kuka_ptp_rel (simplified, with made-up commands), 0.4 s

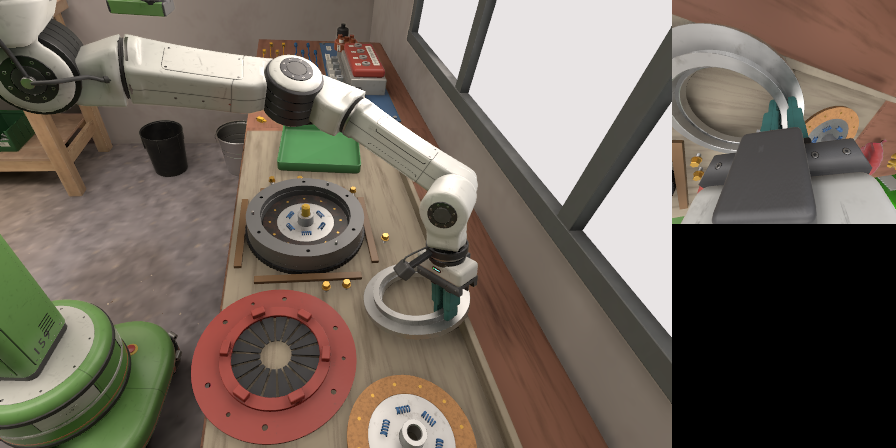R joints -18 83 108 48 -103 -57 -64, 992 -149 108, 19 -21 -96, 56 -78 28, 13. Torso joints 545. Base. Camera 750 -564 696, 4 73 -68, 100 0 6

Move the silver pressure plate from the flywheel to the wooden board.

PTP_REL {A1 9.26, A2 0.16, A3 6.23, A4 -9.57, A5 1.06, A6 -3.96, A7 -2.35}
GRIP(0.0)
